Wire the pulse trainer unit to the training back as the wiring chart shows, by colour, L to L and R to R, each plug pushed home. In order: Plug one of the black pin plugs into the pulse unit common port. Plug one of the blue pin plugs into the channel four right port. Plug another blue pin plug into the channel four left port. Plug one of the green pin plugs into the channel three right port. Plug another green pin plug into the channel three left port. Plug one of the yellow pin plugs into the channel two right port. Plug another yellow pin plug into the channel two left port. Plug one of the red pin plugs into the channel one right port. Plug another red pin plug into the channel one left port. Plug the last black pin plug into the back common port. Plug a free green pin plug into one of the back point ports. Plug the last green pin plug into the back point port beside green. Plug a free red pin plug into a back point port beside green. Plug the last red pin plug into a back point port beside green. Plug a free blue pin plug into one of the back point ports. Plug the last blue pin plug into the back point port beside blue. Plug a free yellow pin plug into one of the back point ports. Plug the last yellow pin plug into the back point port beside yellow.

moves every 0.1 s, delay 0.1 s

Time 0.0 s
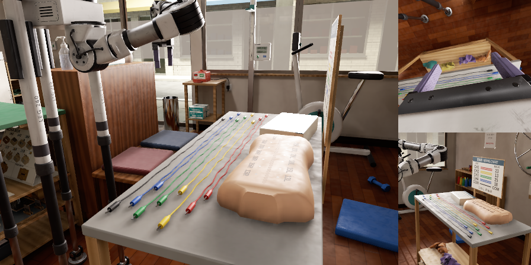C516 R465520574500600500536500593110e494477490

hold
R500497500
R500490500e500491500
R500483500e500483500
R500481500e500479500
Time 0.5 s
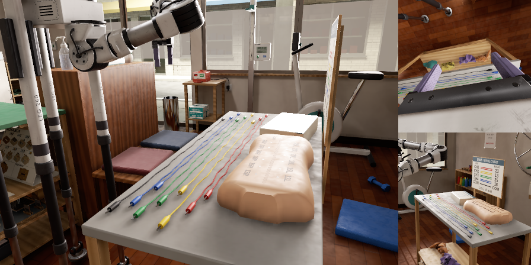C516 R465516574500600500536500593110e494474490

R500487500e500485500
R500494500
hold
hold
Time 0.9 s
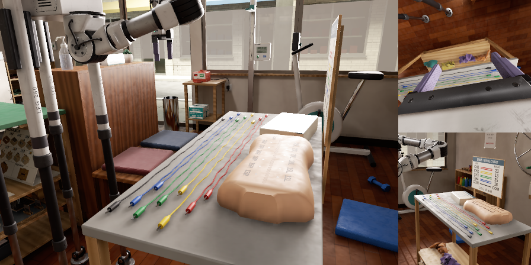C516 R465513574500600500536500593110e494470490

R500499500
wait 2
B505503499
B516508498
B531516497
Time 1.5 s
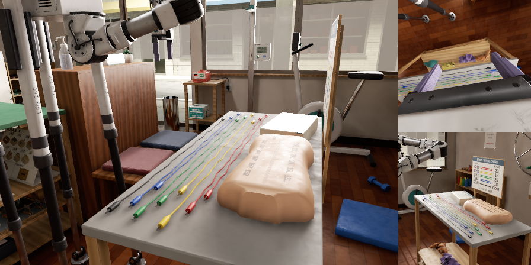C516 R466512574501600500536500593110e496470490

B544522495
B552526494
B553526494
B547524495
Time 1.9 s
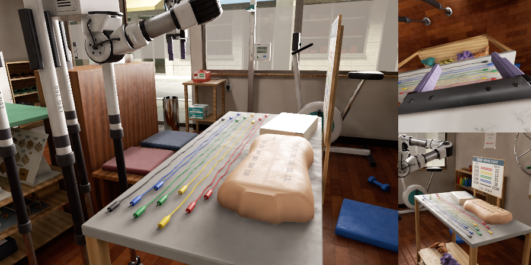C516 R486512574500600500537500593110e517470490

B537519496
B523512497
hold
hold
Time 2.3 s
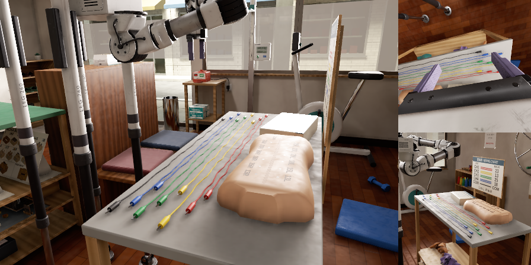C516 R502513575500600500538500592110e529470490

hold
hold
hold
hold
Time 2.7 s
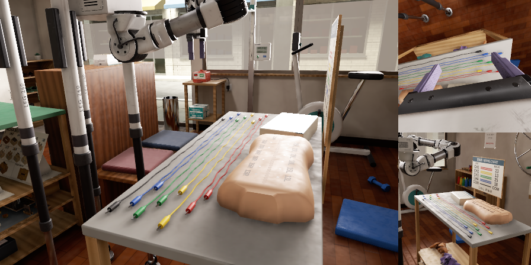C516 R501512574500600500538500592110e528470490

hold
hold
hold
R509507494503504501487
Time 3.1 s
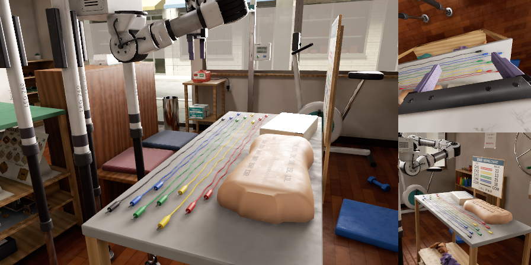C516 R501512574500600500538500592110e528470490

R519514488506510502475
R531523480510517504500
R539528476513523506462
R543532473515527507500
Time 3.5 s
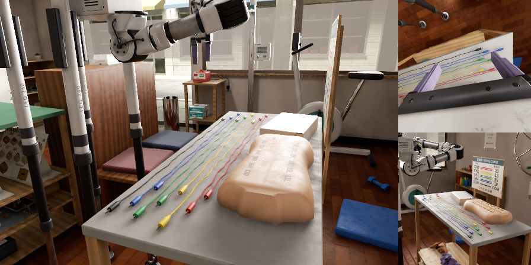C516 R510519569498600510553493585105e525481472

R543531473516528507462
R541530474516528507500
R539529476516528507478
R537531478516529506500
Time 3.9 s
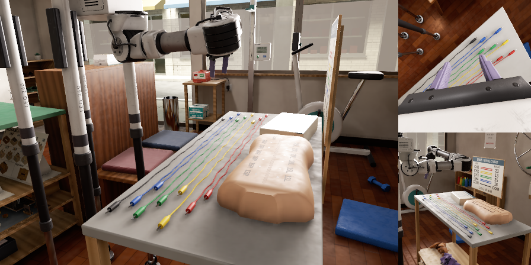C516 R527532558496594533582485556053e513500450

R533535482516529506488
R523540491516528506500
R510543502515526506487e467554486
R493545515515527506500
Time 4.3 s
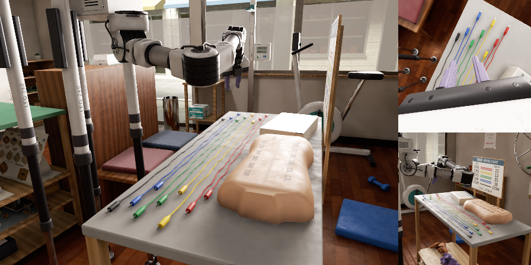C516 R539547552505585553597485516028e499520440

R480544525516527507500
R472542531516527507500
R471538531515525506500
R475529527511518504500
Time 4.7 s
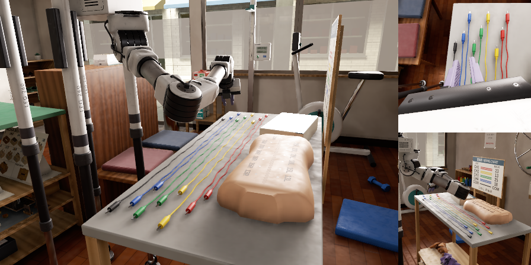C516 R531565562520573565597495477022e485543442

R482520519507511502500
R491511510503505501500
hold
R500501500
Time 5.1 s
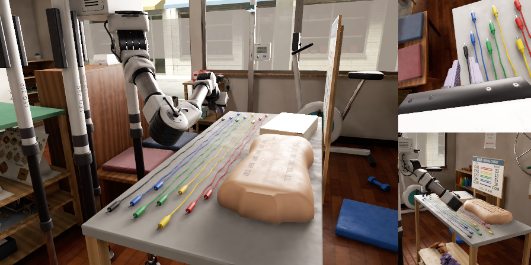C516 R525573568527568568593500463022e479553446

hold
hold
R504503509499501500497
R509507519
R513513527
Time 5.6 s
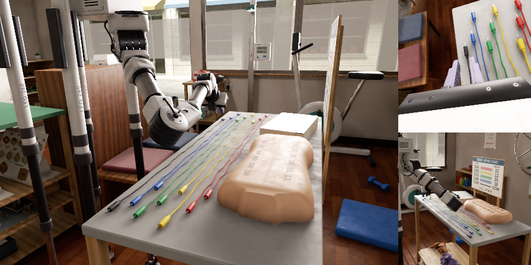C516 R527574572528568567593500462022e482555449

R514518526500501500500
R509520519
R505520510
R502516503
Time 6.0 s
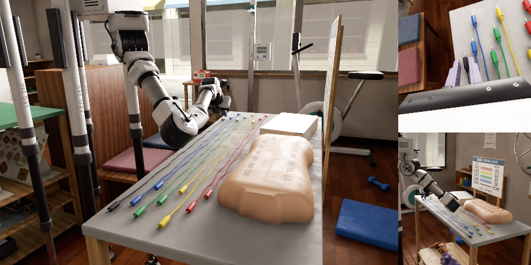C516 R531580579528569567592500462019e486559457

R501511501
R500506500
hold
hold
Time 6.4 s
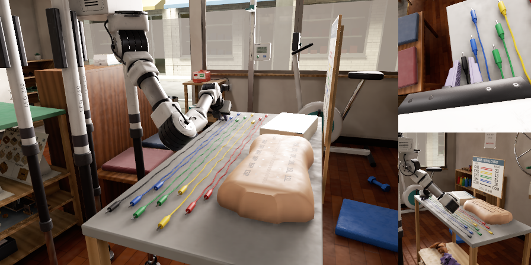C516 R531584580529568568592499462019e485560456

R500503500499500501481
hold
hold
hold
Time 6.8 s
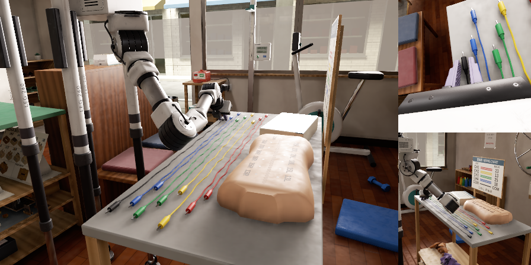C516 R532584579529568567592499461012e485560456

hold
hold
hold
hold
R498490498497499502500
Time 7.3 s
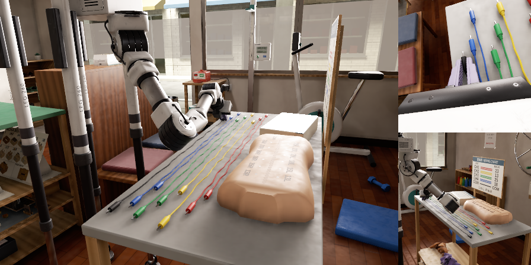C516 R532584579529568567592499461011e485560456

R500476494493498503500
R505458488486497503500
R509448482480495503500
R515446472474494504500
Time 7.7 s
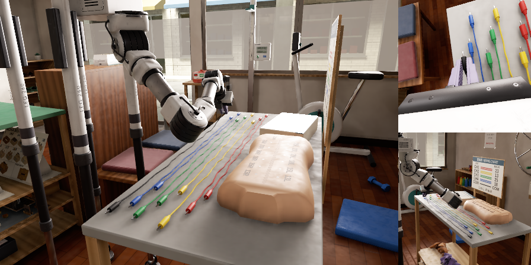C516 R533569575524580556594497465011e500549458

R521452460471493504500
R528466448468493505500e538432502
R532479440467493505500e525439499
R535491435466493506500e518439499
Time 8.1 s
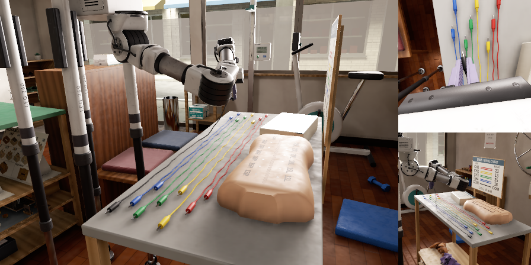C516 R543554557514597521597491477011e516522460

R535497433465492506500e515421499
R536499432464492506500
R536499431465492505500e507411512
R536500431466493506500e504421518
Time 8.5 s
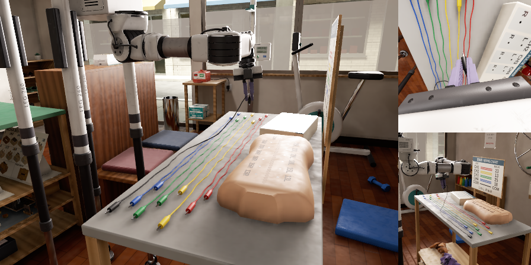C516 R556553531506597475599492492011e521493461

R536499429467493505500e503435524
R532504432471493505500e503470518
R528508436475494503500
R518513449482496502500
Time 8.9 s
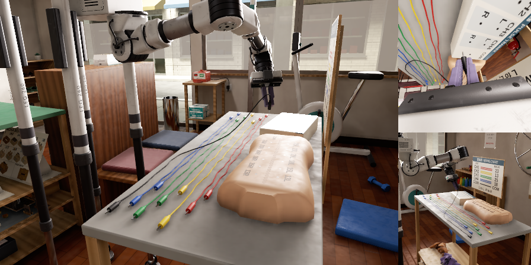C516 R570554501504577437600498504011e522476468

R508514464489497501500
R502511481495498501500
R500505493
hold
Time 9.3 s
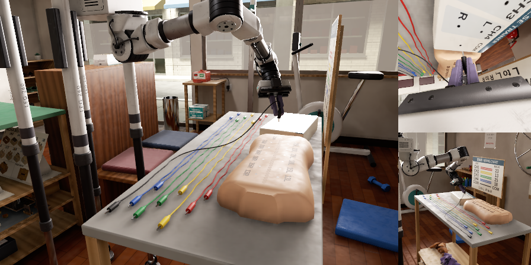C516 R572557494504573431600499506011e522477467

hold
hold
hold
hold
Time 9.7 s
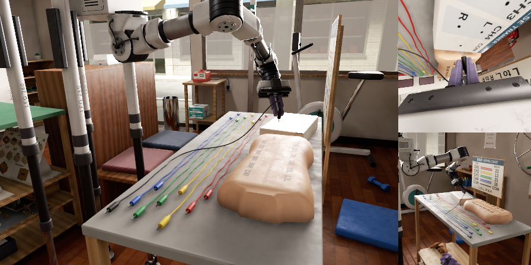C516 R572557494504573432600499506011e522477467

R499504498498499500500
R497508497496499500500
R498510497
R499509499
R500507500
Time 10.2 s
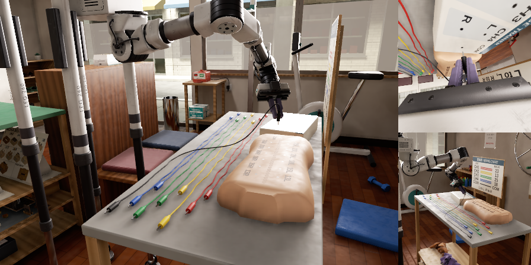C516 R571560493505570429600500507011e523479468

R500505500
R500504500
R500505500
R500508500
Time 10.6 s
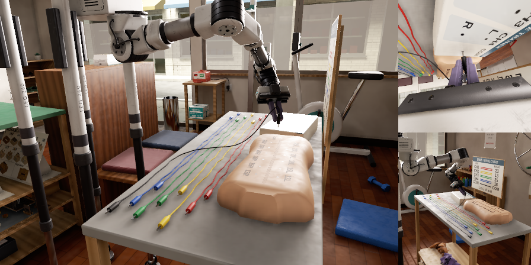C516 R571562493505570429600500507011e523480469

R499511500
R499513500
R499513500
R500512500
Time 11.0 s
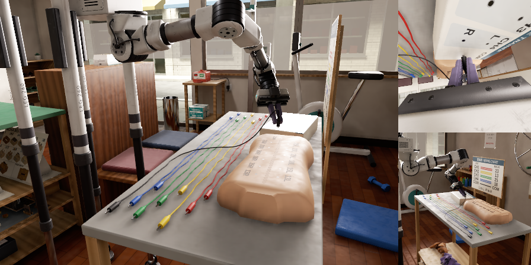C516 R571564493506569428600499507011e524482470

R500508500501500501500
R500504500
R500500500
hold
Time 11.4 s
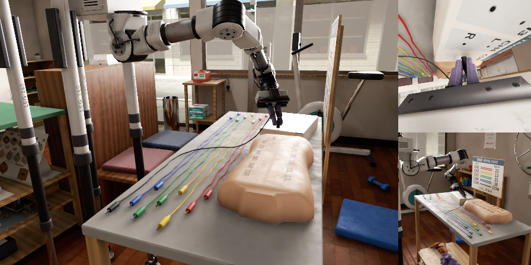C516 R571565493505569428600499507011e524482470

R500499500
hold
hold
R500499500500500500512
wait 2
